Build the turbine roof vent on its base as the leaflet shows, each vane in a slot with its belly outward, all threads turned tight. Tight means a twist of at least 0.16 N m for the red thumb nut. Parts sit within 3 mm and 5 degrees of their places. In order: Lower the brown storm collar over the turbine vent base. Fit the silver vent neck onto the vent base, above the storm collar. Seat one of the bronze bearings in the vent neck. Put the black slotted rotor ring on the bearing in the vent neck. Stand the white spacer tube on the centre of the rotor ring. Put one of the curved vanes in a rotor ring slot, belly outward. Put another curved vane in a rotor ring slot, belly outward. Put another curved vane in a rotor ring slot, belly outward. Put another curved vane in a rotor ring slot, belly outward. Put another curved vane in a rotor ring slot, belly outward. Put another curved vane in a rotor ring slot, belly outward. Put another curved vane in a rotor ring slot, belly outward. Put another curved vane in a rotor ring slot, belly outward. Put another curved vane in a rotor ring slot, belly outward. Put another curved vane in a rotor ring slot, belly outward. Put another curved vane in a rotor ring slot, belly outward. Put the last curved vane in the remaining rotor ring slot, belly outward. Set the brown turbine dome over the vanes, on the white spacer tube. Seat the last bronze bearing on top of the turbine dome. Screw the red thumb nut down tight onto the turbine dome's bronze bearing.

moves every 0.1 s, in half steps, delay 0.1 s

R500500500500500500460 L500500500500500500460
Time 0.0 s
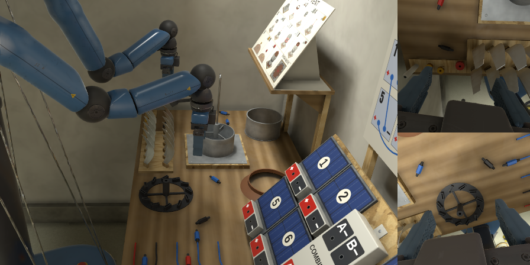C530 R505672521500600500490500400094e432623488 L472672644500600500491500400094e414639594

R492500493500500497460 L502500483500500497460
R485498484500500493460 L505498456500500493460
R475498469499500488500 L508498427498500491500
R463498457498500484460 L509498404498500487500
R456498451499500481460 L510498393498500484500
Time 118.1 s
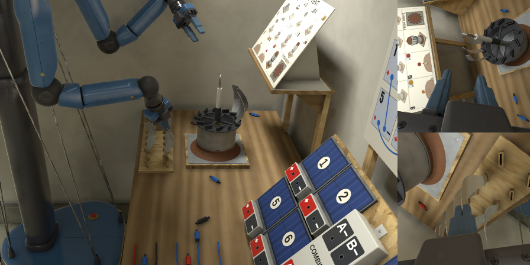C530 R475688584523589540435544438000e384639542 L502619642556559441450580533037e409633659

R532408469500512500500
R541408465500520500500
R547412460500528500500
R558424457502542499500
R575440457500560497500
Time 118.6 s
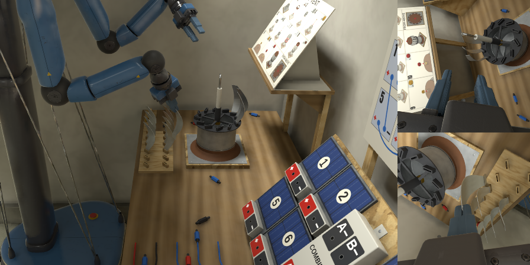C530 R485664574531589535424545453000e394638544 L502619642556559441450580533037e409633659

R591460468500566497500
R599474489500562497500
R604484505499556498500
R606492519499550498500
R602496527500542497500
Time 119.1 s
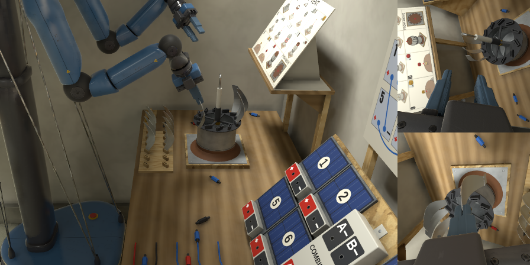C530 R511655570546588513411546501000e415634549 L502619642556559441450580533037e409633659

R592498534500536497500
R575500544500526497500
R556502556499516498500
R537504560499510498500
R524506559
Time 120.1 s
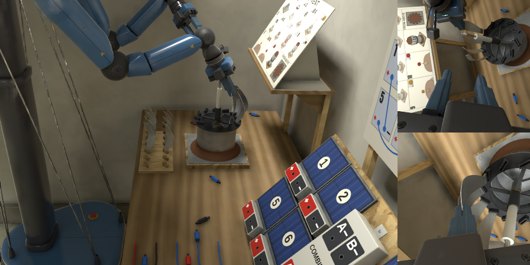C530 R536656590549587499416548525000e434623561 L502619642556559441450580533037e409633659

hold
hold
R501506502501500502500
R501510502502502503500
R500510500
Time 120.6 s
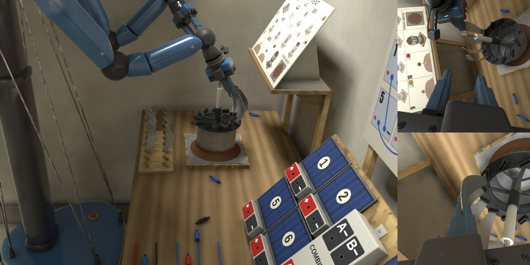C530 R535657590548588500415546526000e434622561 L502619642556559441450580533037e409633659

R499508498
R499512498
R500514500
R500510500
hold
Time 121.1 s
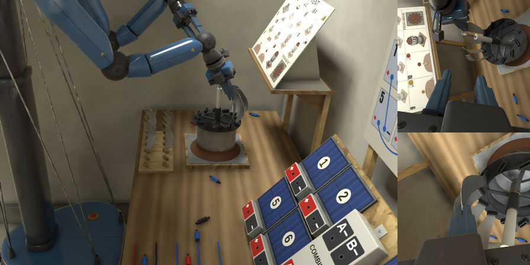C530 R535661590548588500415546526000e434623561 L502619642556559441450580533037e409633659

hold
hold
R500506500
R501512502500498500500
R509510506501486502500
R518502511501472504500
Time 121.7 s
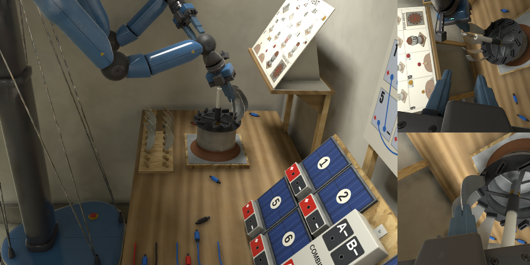C530 R536663590547588502414546522000e435622561 L502619642556559441450580533037e409633659

R521498515500466503500
R519498519500464500500
R514500519500464500500
R513498520500466500500
R511498522502466499500
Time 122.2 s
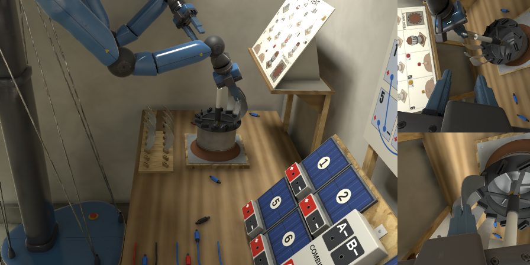C530 R541663595543589517411544493000e440618560 L502619642556559441450580533037e409633659

R510498520502468499500
R506500511500480500500
hold
R500498500
hold
R500498500500500500515
hold
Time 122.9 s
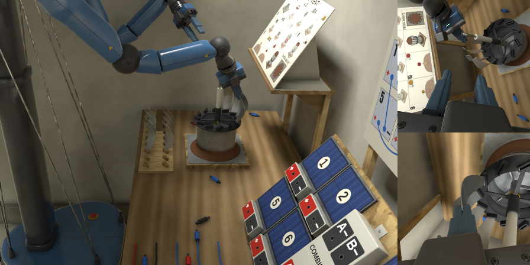C530 R543662598540589524413544479000e443616560 L502619642556559441450580533037e409633659

hold
hold
hold
hold
R497496500
R488478494
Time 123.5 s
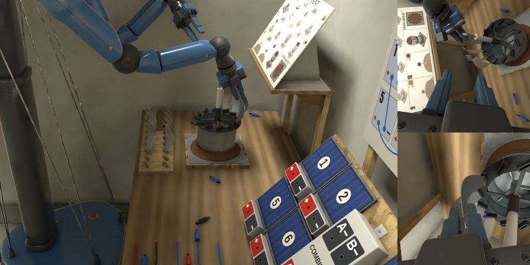C530 R543662598540589524413544479015e443616560 L502619642556559441450580533037e409633659

R478458484
R465454469500496500500
R453464453500488500500
R438486436500482500500
R426508428500476500500
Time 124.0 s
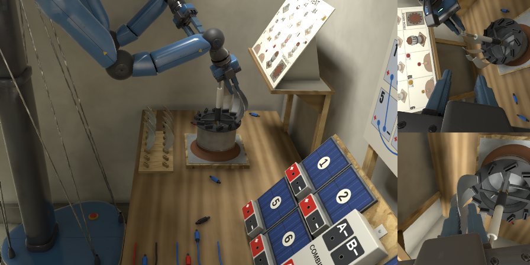C530 R534653590539588526415545474015e435624554 L502619642556559441450580533037e409633659

R413522440501474502500
R403526460500474503500
R397528489498476501500
R392530513500480500500
R392530525500482500500
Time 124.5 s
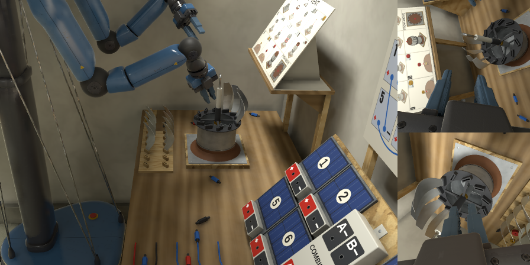C530 R508659579532588534422545456015e413635547 L502619642556559441450580533037e409633659

R394532531498482501500
R395534530500484503500
R396536525501486502500
R398540521500486500500
R400544519500488500500
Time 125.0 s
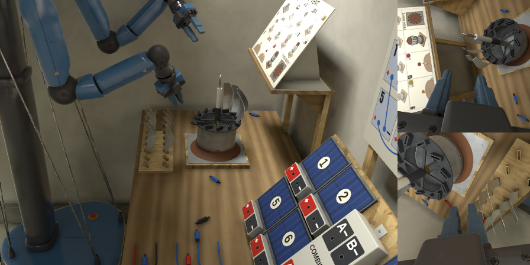C530 R479668587526589538430545444015e388639543 L502619642556559441450580533037e409633659

R400548517501490502500
R405552513501490502500
R424556514500492500500
R446562518
R471562519501498502500
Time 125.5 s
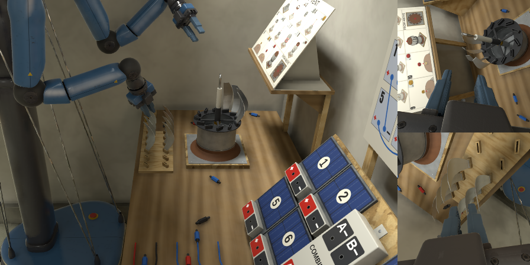C530 R455683591523589540435544438015e369637534 L502619642556559441450580533037e409633659

R493558520501498502500
R504552519
R508544517
R504524509
hold
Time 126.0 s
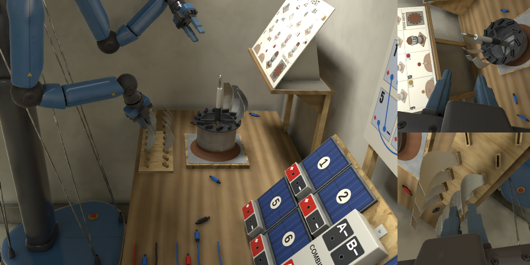C530 R454697596522589540435544438015e371637535 L502619642556559441450580533037e409633659

hold
hold
R500500500
R503500500
R503500500
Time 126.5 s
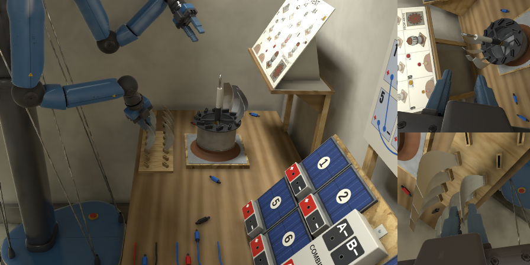C530 R454697596522589540435544438015e371637535 L502619642556559441450580533037e409633659

hold
hold
R500500500500500500485
hold
hold
hold
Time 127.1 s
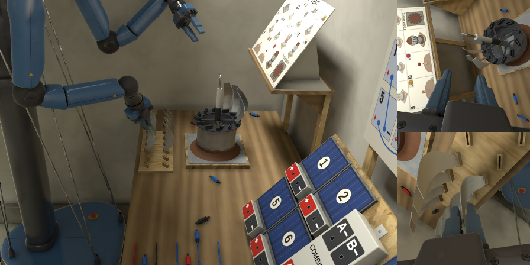C530 R454697597522589540435544438001e372637535 L502619642556559441450580533037e409633659

R500496500
R499480498
R500458497
R509436488500502500500
R520420480500506500500
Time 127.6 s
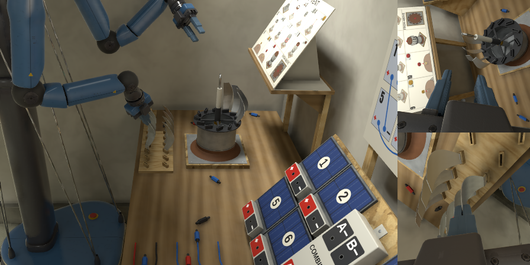C530 R455689595522589540435544439000e371637535 L502619642556559441450580533037e409633659

R531412472500510500500
R539412466500512500500
R550420460499516498500
R558430454499522498500
R570442450500528500500
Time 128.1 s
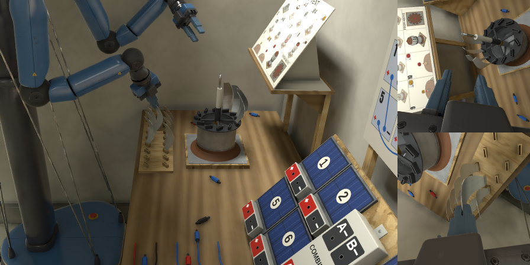C530 R467666585528589537427545448000e378638540 L502619642556559441450580533037e409633659

R578454447502532499500
R585466447500534497500
R590476451499538498500
R595480460499540498500
R600484471499540498500
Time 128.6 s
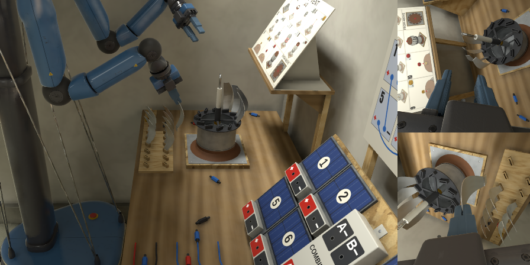C530 R491657572540588526414546476000e395638544 L502619642556559441450580533037e409633659

R602486484500542497500
R603488498500542497500
R601492512500540497500
R600494521500540497500
R590498531499536498500
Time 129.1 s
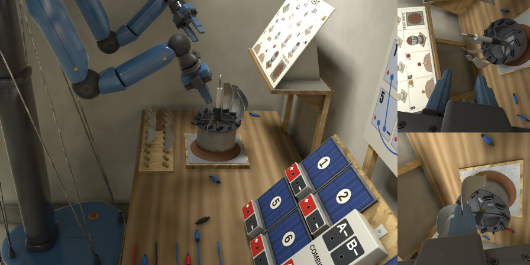C530 R519655571548587509412547511000e418633550 L502619642556559441450580533037e409633659

R578500542499528498500
R561502552500520497500
R541502559500512497500
R526504558
R517504552
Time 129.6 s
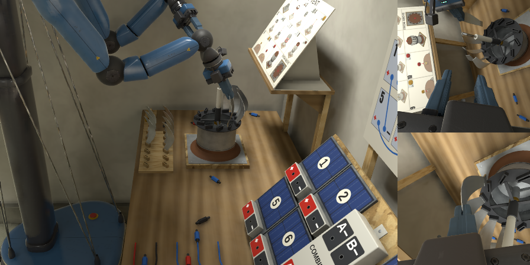C530 R534656584549587500416547525000e432624559 L502619642556559441450580533037e409633659

R509504536
R503502518
hold
hold
hold
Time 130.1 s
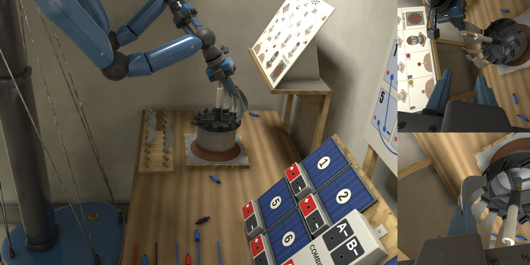C530 R536656589549587500416548525000e434623561 L502619642556559441450580533037e409633659

hold
R498504501501500502500
R500508503
R501508502
R500508500
R499512498
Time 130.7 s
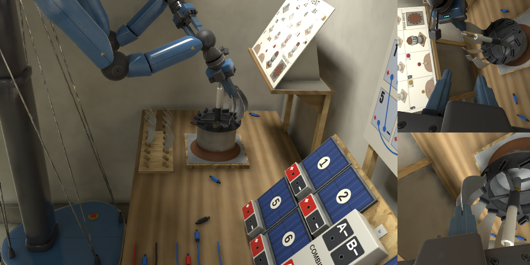C530 R536658590549587501415547525000e434623561 L502619642556559441450580533037e409633659

R499516498
hold
R500502500
hold
hold
hold
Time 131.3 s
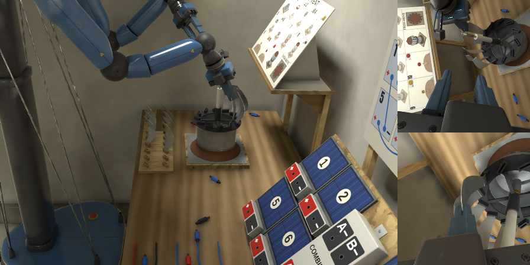C530 R536661590549587501415547525000e433623561 L502619642556559441450580533037e409633659

hold
R498498501498500501500
hold
R500498500
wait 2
R500506500
R501512502500498500500
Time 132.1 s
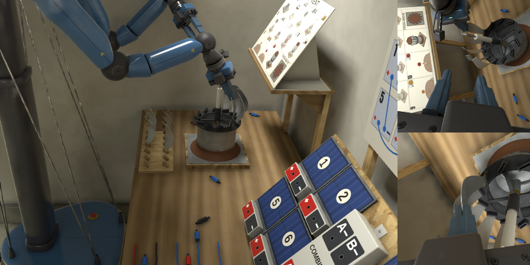C530 R536661590548588500415547525000e434623561 L502619642556559441450580533037e409633659

R509510506501486502500
R518504511502474503500
R521500515502468503500
R518498517501466502500
R514498519500466500500
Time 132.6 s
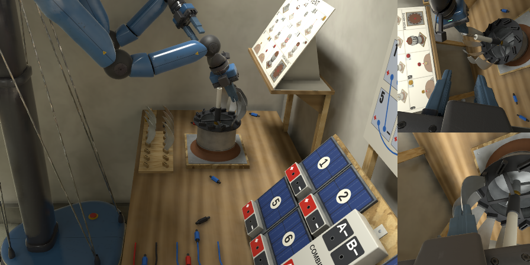C530 R539663592545589511411545508000e438620560 L502619642556559441450580533037e409633659

R513498520499466498500
R510498520499466498500
R510498520500468500500
R507498512500480500500
hold
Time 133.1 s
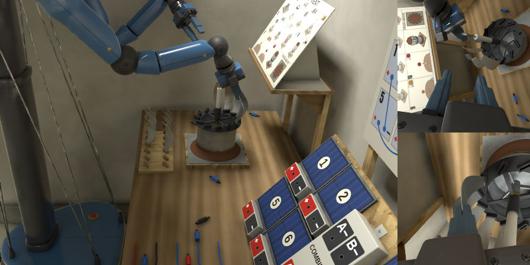C530 R543662598540589523413545480000e443616560 L502619642556559441450580533037e409633659

hold
hold
hold
R500500500500500500515
hold
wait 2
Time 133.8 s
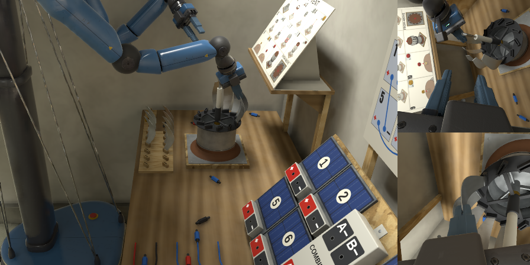C530 R543662598540589524413545479001e443616560 L502619642556559441450580533037e409633659

hold
hold
R496496498
R488478494
R479458485
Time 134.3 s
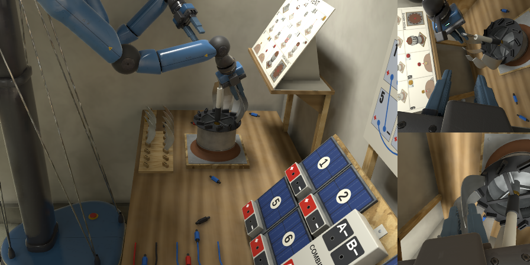C530 R542660597540589524413545479015e442617560 L502619642556559441450580533037e409633659

R465454469500494500500
R451464451500488500500
R439486438500482500500
R428508429501476502500
R413522440501474502500
